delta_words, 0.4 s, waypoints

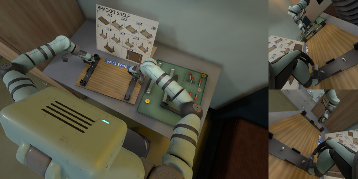R -42 767 405, 0 100 0, -82 0 57, 9, tips 14 23 91, 15 53 92, 5 36 55. L -338 768 512, 0 100 -1, -100 0 8, 10, tips 14 -23 91, 15 -53 92, 5 -38 54. Base. Camera 833, -5 92 38, 100 5 0

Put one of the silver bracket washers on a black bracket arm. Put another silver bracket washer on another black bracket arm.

R right 1 down 20 near 1 tipnear 2 tipleft 3 close 9t501504499i501496499m500500501 L down 19 tipnear 6 cw 1 close 10t500497499i501504498m500501501 B500500500
